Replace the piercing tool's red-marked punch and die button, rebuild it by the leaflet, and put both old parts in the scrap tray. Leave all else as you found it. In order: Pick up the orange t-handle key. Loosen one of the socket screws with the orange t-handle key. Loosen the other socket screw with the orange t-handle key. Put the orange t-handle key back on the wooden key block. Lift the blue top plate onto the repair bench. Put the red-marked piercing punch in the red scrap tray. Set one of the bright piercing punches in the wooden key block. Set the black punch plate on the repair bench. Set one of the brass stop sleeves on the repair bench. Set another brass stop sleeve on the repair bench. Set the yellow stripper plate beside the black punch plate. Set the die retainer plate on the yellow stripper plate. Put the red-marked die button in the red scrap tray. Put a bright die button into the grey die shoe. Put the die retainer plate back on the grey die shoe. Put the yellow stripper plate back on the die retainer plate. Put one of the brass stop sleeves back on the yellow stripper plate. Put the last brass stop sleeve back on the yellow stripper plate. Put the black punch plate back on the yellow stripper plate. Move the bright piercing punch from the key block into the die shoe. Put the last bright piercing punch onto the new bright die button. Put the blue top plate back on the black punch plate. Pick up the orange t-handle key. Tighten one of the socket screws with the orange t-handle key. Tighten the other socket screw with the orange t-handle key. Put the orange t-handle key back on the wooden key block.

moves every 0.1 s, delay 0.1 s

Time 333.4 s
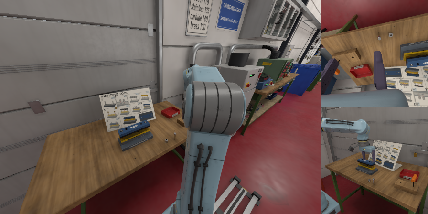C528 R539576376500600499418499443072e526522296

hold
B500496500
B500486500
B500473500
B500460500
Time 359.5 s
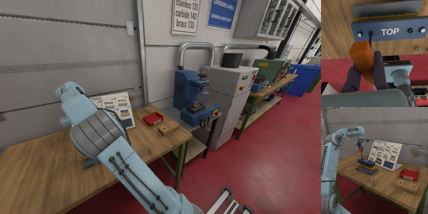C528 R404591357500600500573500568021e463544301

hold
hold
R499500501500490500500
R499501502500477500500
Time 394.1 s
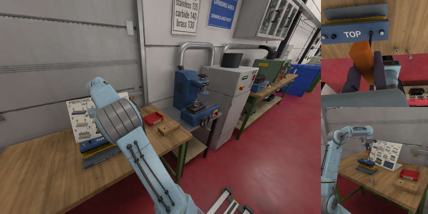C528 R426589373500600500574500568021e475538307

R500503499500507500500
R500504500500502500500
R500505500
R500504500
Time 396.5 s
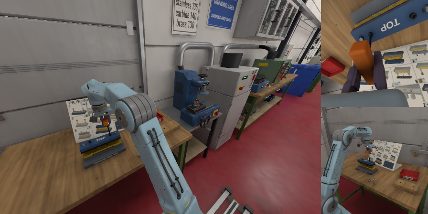C528 R422591369500600500411500454021e483537317

R504501497500447499500
R505501498500448500500
R505501499500448500500
R505501500500448499500
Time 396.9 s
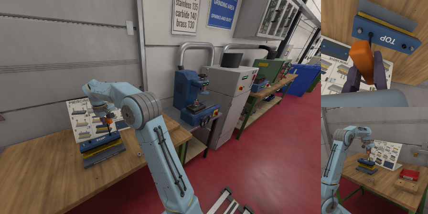C528 R423591368500600500471500404021e487536318

R504501501501450499500
R505501502500450500500
R504501502500450500500
R504501503500451499500e509501510
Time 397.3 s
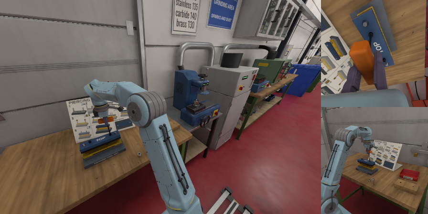C528 R425591369500600500538500407021e491536320

R503501503501453499500
R502501503500462500500
R501501503500474500500
hold
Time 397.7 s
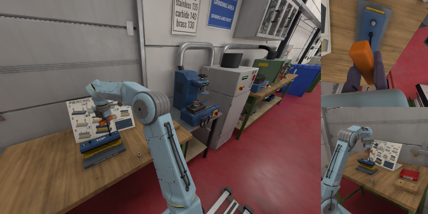C528 R426591370500600500590500456021e494537324

R500500500500501500500
R500497500500506500500
R500493500500506500500
R500493499500514500500
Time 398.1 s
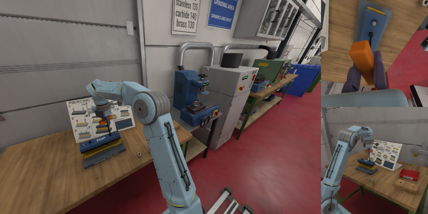C528 R426591370500600500590500457021e494537324

R499497498500526500500
R497499497500537500500
R497500497500545500500
R496500497500548501500
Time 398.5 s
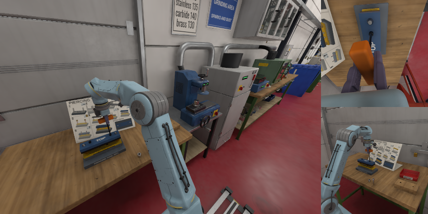C528 R426589369500600500562500422021e493536322

R496500498500551501500
R495499499500552500500
R495499500500551500500
R495500500500551500500
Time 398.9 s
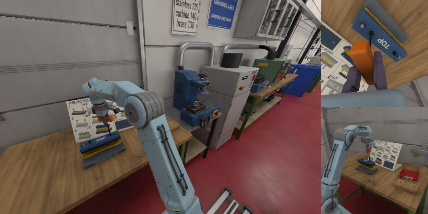C528 R424589368500600500491500400021e490536319

R496500501500552500500
R496500502500553501500
R497500504500553501500
R497500504499552501500
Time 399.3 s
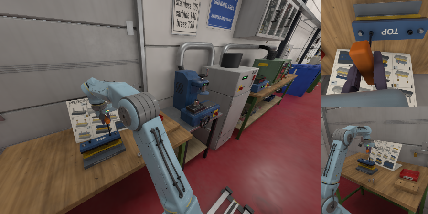C528 R422589369500600500422500437021e486536317

R498500504499553500500
R499500505500554500500
R500499505500554501500
R501500505500554501500
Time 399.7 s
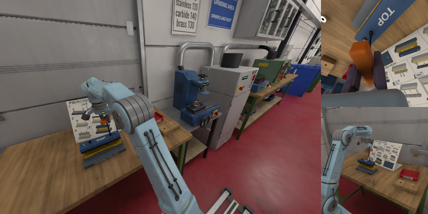C528 R421589371500600500401500513021e482538316

R502500504499554500500
R502500504499554500500
R504500504500555501500
R505500502500555501500
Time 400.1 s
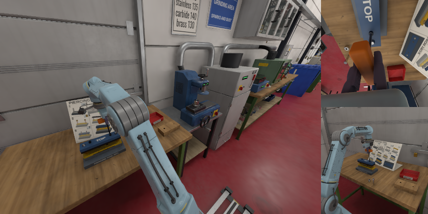C528 R422589373500600499442501582021e479539314

R505499501500555501500
R505500501500555500500
R505500500500554500500
R505500498500553501500
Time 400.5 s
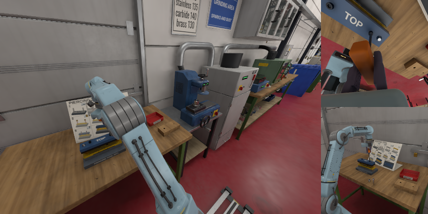C528 R424589374500600500522500598021e476538311

R504500498500547501500e499498493
R503500498500540500500
R502501499500527500500
R500502498500515500500
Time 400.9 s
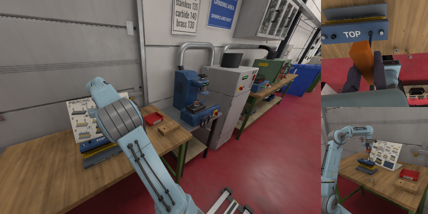C528 R426589373500600500577500564021e475538307

R501503499500507500500
R500504500
R500504500
R500503500500500500500
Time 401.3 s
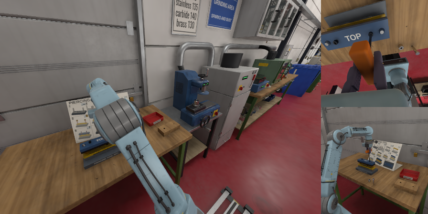C528 R426591372500600500583500556021e474538307

hold
hold
R500500501500490500500
R499500502500477500500
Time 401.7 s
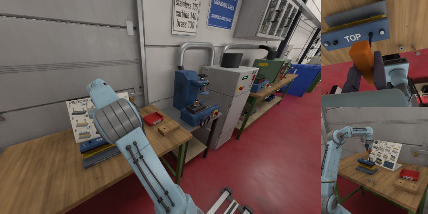C528 R426591372500600500582500558021e474538306

R497500502500463500500
R496500502500453499500
R496500502500448499500
R496501501500448500500
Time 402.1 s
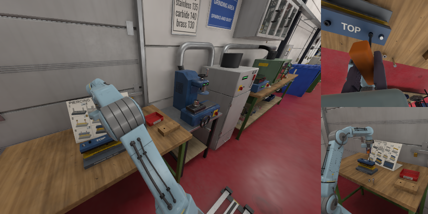C528 R425591373500600500535500594021e476538309

R495501500500447500500
R495501499500447499500
R495501498500447499500
R496501497500448500500
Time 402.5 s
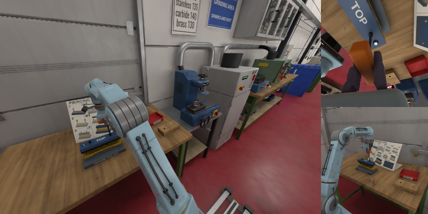C528 R423591373500600500457500590021e478538313

R497501497500447500500
R497501496500448499500
R498501496500448499500
R500501495500448500500
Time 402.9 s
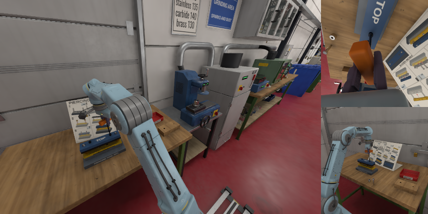C528 R421591372500600500405500532021e480538315

R501501495500448500500
R501501495501447499500
R502501496501447499500
R503501497500447500500
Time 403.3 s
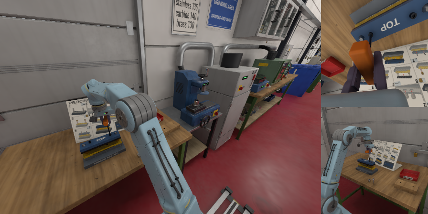C528 R422591370500600500407500464021e484537317

R504501497500447499500
R504501498501447499500
R505501499500448500500
R505501500500448500500
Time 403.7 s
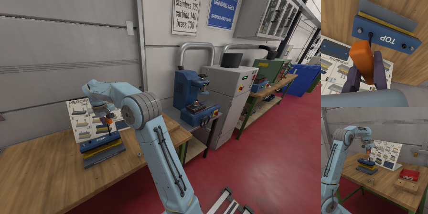C528 R423591368500600500471500404021e487536318

R505501501501449499500
R504501501501449499500e510501508
R504501503500450500500
R504501504500451500500
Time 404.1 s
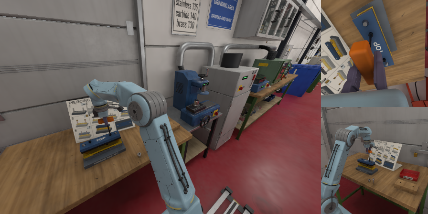C528 R425591368500600500538500407021e491536321

R503501504500453500500
R502501503500462499500
R501501502500474500500
hold
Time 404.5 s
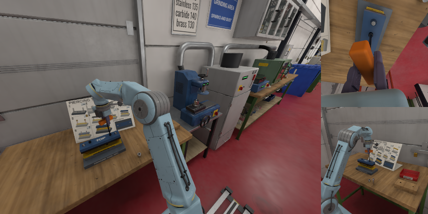C528 R426591370500600500588500452021e494537324

R500500500500501500500
R500497500500506500500
R500493500500506500500
R499493499500514500500
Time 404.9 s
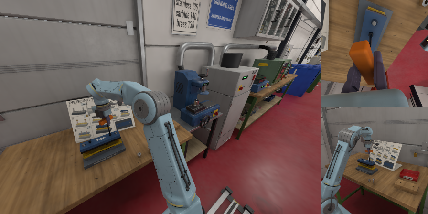C528 R426590370500600500590500457021e494537324

R499497498500526500500
R498500497500537500500
R497500497500545500500
R496500497500549500500
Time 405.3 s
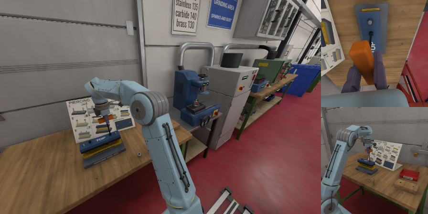C528 R426589369500600500563500422021e493536322

R496499498500551500500
R495499499500552500500
R495500500500551501500
R495500501500552501500
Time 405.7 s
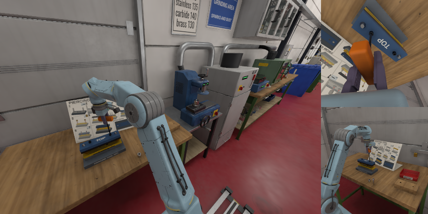C528 R424589368500600500491500400021e489536319

R496500501500552500500
R496500502500552500500
R497500503500552500500
R497500504499552501500
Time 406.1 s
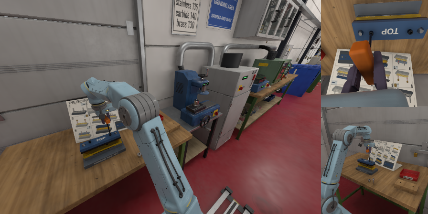C528 R422589369500600500422501437021e486537317

R498500505499553501500
R499500505500553500500
R500499504500554500500
R501500504500554501500
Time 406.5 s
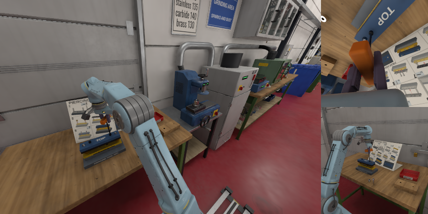C528 R421589371500600500401500513021e482538316

R502500505500554501500
R503500504500554500500
R504500503499555500500
R504500502500555501500
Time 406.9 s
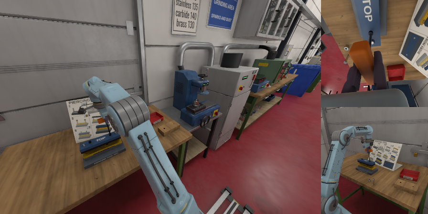C528 R422589373500600500443500582021e479538314

R505500502500554501500
R505499501500554501500e498498494
R505499500500554501500e498498494
R505500498500554501500
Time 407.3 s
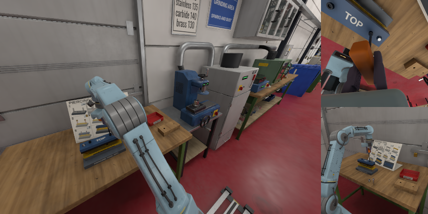C528 R424589374500600500521500598021e477538311

R504500497500548500500
R503500498500539500500
R502501499500527500500
R501502499500515501500
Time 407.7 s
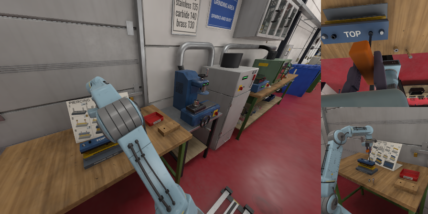C528 R426589373500600500577500564021e475538308

R501503500500507500500
R500504500
R499505500
R499505500
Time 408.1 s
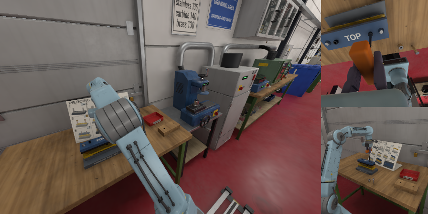C528 R426590373500600500583500556021e475538307

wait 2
R499499500
R499491500
R500483499
R501481499
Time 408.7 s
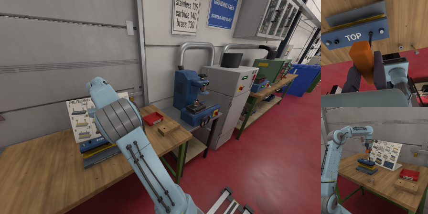C528 R426589373500600500583500556021e475538307

hold
R500500501
R500504500
R500503500
